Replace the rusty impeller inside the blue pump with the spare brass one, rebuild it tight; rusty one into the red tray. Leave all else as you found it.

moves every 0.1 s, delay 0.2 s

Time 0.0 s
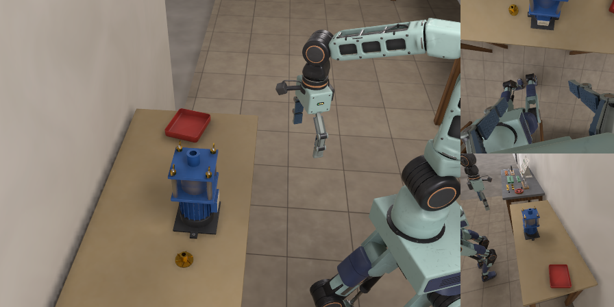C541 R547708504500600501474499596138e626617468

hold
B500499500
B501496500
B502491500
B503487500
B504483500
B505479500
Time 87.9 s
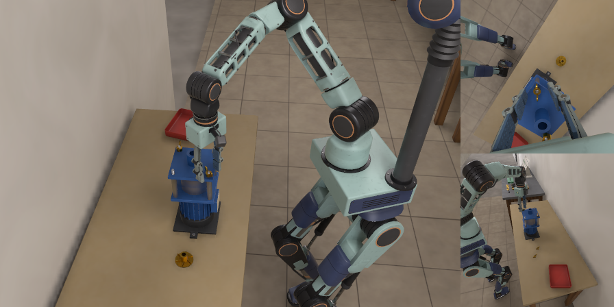C541 R480731498500600500423500436053e535641564

R501500500500550500500e511485482
R500500500500549501500
R500500500500549501500
R500499500500548500500
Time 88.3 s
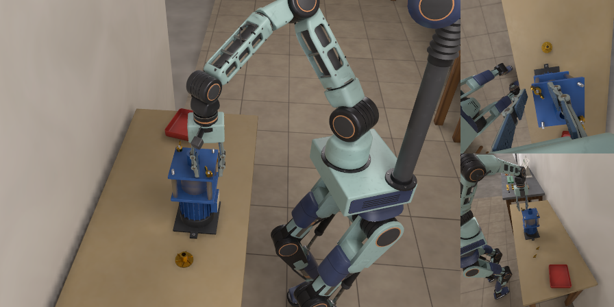C541 R480731498500600500400500507053e541633556

R500499500500541500500e507493485
R499499500501532500500
R500500500500519500500
hold
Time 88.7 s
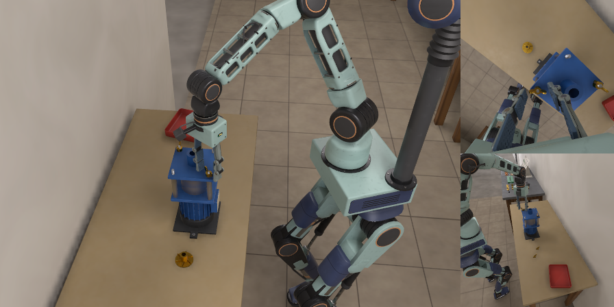C541 R480731498500600500428500569053e545628548

hold
R500500500500499500476
R500500500
hold
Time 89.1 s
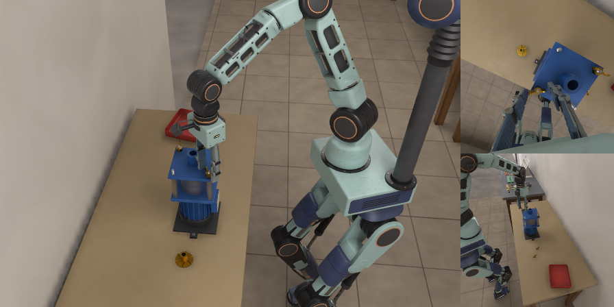C541 R480731498500600500440500580053e546628546

hold
hold
hold
hold
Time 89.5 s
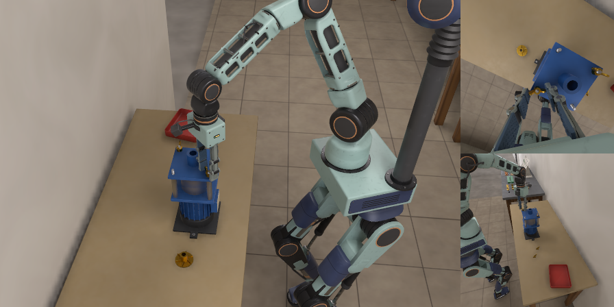C541 R480731499500600500440500580040e546628546

hold
R501500499500484500500
R501500499500466500500
R501500499500455499500e489511519
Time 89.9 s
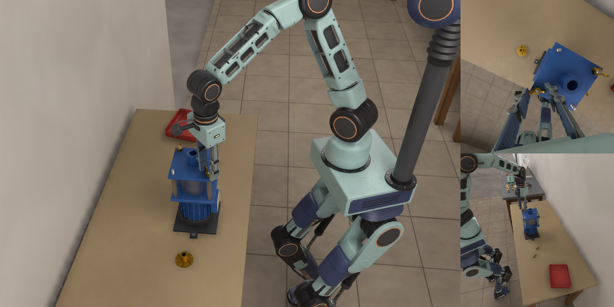C541 R480731499500600500438500578040e546628546

R501500499500450499500
R501501499500447499500
R501501499499447499500e486517523
R501501499499446499500
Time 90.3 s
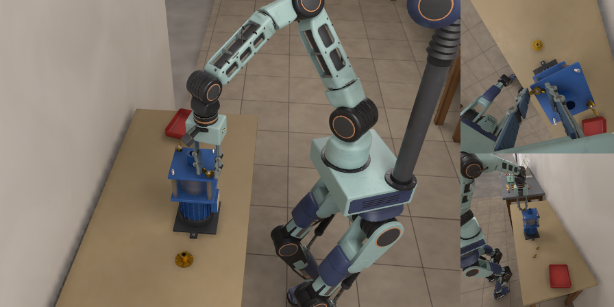C541 R480731499500600500402500522040e543631553

R501501499499447498500e484522523
R501500499500446498500
R500500499500447498500
R500499499500446499500e483525518
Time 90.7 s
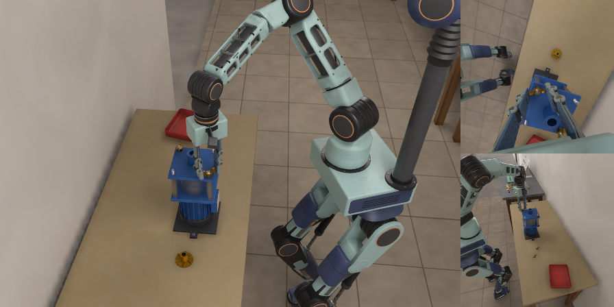C541 R480731499499600500416499445040e537639562

R500498498500447499500
R500497498500447498500
R500497498500448499500
R500496498500454499500
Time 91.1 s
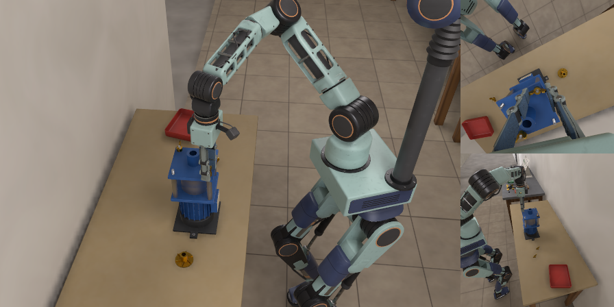C541 R480731499500600500490500401040e530651571

R500497498499464500500e490518507
R500499498499480500500
R500500498499493500500
hold
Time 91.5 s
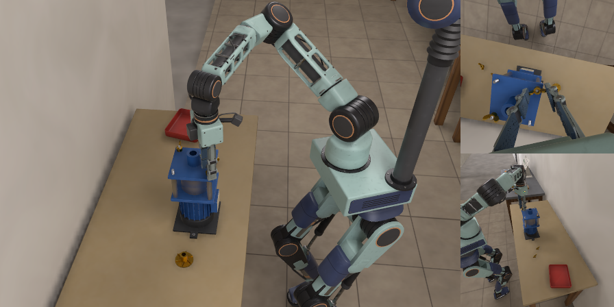C541 R480730499500600500541500409040e526657574

hold
R500494498
R500487500
R501479507499501500500
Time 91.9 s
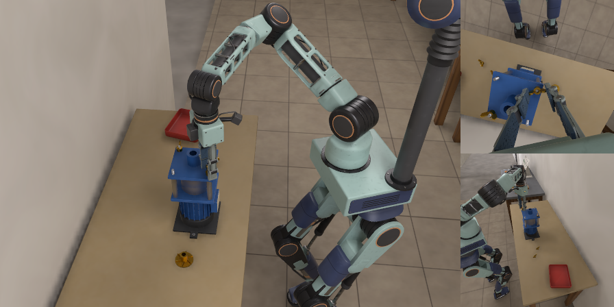C541 R480729499500600500542500409040e526657574

R502474519500504500500
R504473535500510500500
R507476547500516500500e533493525
R508484556500520499500
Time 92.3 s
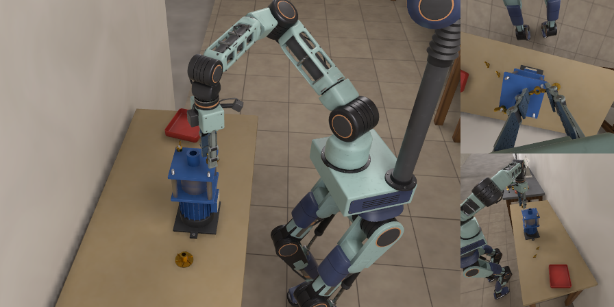C541 R481720504499600500538500407040e530654576

R508494558501522499500
R508505558501524499500
R508516555501524500500
R507529550501524500500
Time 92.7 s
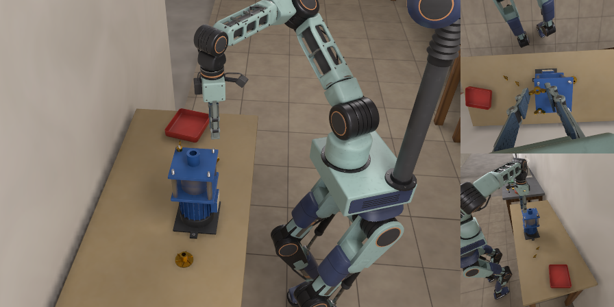C541 R484714529500600499508499400040e547652587

R506539543501524500500
R505546535501524500500e517512515
R505552528500524500500
R503555520500523500500
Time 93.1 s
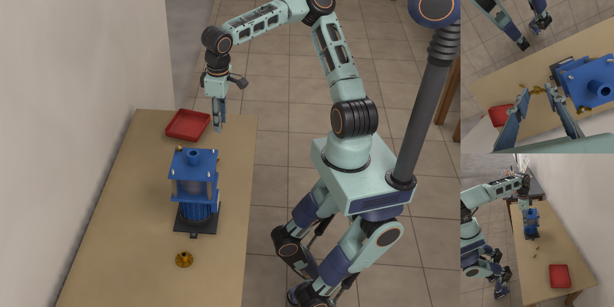C541 R487729550500600500470500404040e560655596

R502557515501524501500
R502558510501524501500e493514506
R502558506500524501500e489518507
R501558503500522501500e485519506
